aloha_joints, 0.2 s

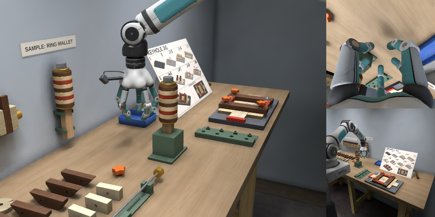R joints -21 59 64 0 57 123, 700 242 954, -1 0 -100, -21 -98 0, 60, tips 0 -38 147, 36 -12 147, 23 31 147, -22 31 147, -36 -12 146. Torso joints 777. Base. Camera 182 1109 1309, 42 -85 -32, -90 -44 -1
[-0.360, 1.024, 1.122, 0.000, 0.999, 2.145, 0.38, 0.000, -0.038, 0.147, 0.036, -0.012, 0.147, 0.023, 0.031, 0.147, -0.022, 0.031, 0.147, -0.036, -0.012, 0.146, 0.777, 0.000, 0.000, 0.000]

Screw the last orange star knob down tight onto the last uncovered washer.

[-0.444, 1.074, 1.047, 0.000, 1.016, 1.943, 0.38, 0.000, -0.038, 0.147, 0.036, -0.012, 0.147, 0.023, 0.031, 0.146, -0.022, 0.031, 0.147, -0.037, -0.012, 0.146, 0.777, 0.000, 0.000, 0.000]
